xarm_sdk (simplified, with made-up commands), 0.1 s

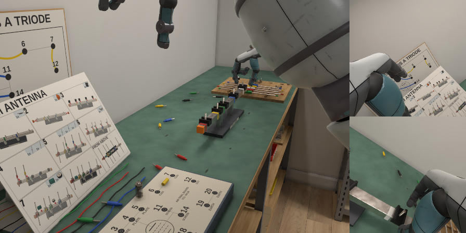R 643 -342 121, 4 1 -100, 100 -1 4, 27, tips 21 25 153, 22 91 155, 9 54 91. L 625 548 452, 42 -7 -91, -89 16 -42, 119, tips 21 14 152, 30 -130 154, 6 -130 154. Base. Camera 286 1056 498, 42 -83 -37, -89 -45 0
right.set_servo_cartesian([643.2, -342.2, 120.7, 177.6, -0.4, 89.5])
right.set_gripper_position(191)
right.move_thumb(21.0, 25.4, 152.9)
right.move_index(21.9, 90.9, 154.7)
right.move_middle(8.9, 54.1, 91.2)
left.set_servo_cartesian([625.5, 547.6, 452.3, -155.0, 0.1, -99.8])
left.set_gripper_position(850)
left.move_thumb(21.4, 13.6, 151.9)
left.move_index(29.9, -129.6, 153.6)
left.move_middle(5.8, -130.1, 154.5)
base.move(0.0, 0.0, 0.0)

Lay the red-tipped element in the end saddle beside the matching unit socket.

right.set_servo_cartesian([642.6, -341.8, 142.4, 177.7, -0.4, 89.6])
right.set_gripper_position(188)
right.move_thumb(21.1, 25.3, 153.1)
right.move_index(21.5, 91.1, 154.6)
right.move_middle(8.8, 53.9, 92.7)
left.set_servo_cartesian([625.2, 547.6, 452.2, -155.0, 0.1, -99.8])
left.move_thumb(21.4, 13.5, 151.9)
